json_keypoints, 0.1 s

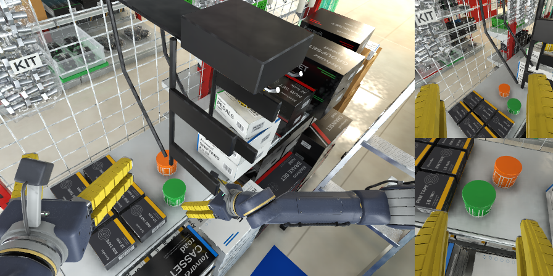R 601 71 100, 72 23 -66, 31 -95 0, 95. L 579 333 470, 81 -50 -31, -53 -85 -1, 110. Camera 280 334 836, 51 -42 -75, -55 -83 9
{"right": {"points": [514.7, 43.3, 179.2, 582.9, 126.1, 100.4, 618.6, 16.6, 100.4]}, "left": {"points": [481.6, 393.6, 506.3, 544.4, 278.3, 468.9, 613.2, 388.7, 470.3]}}

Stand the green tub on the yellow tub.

{"right": {"points": [534.2, 60.1, 176.7, 603.6, 144.4, 100.7, 640.5, 35.6, 100.7]}, "left": {"points": [481.6, 393.7, 506.3, 544.2, 278.2, 469.0, 613.2, 388.6, 470.4]}}
